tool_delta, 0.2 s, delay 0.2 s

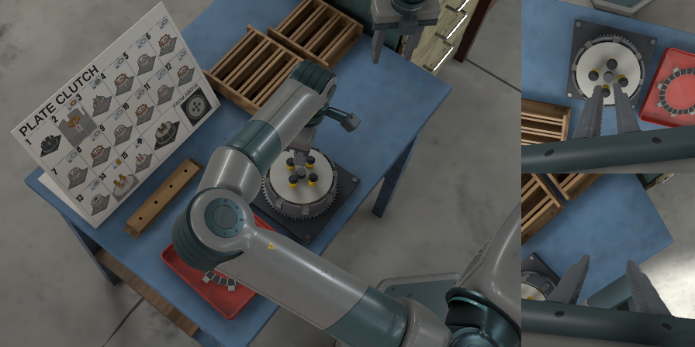R 287 1162 861, 0 100 0, 99 0 11, 60. L 89 1203 636, 0 100 0, -31 0 -95, 18. Camera 2140, 0 90 44, 100 0 0

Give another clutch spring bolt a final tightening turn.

R500500500500500500500 L518508505499501381500
